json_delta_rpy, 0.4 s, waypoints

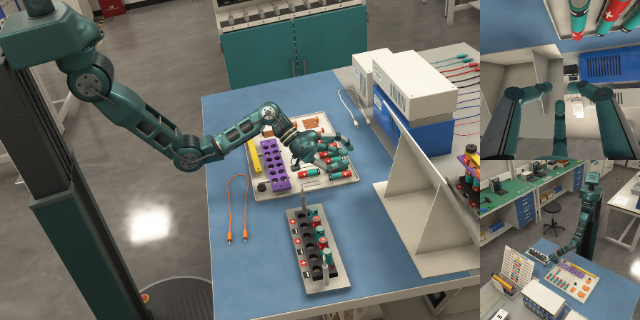R 677 -186 118, 86 -31 -39, 49 69 53, 30, tips 0 -23 153, 20 12 153, -20 12 152. Base. Camera 202 -1139 880, 15 81 -57, 94 -29 -18

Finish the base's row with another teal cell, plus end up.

{"arm": {"position": {"x": -9.2, "y": 32.1, "z": -23.9}, "rotation": {"roll": -3.2, "pitch": 19.3, "yaw": 14.1}, "grip": 0.21, "thumb": {"thumb_x": 0.0, "thumb_y": -0.2, "thumb_z": 0.1}, "index": {"index_x": 0.1, "index_y": 0.5, "index_z": 0.1}, "middle": {"middle_x": -0.1, "middle_y": 0.5, "middle_z": 0.1}}}
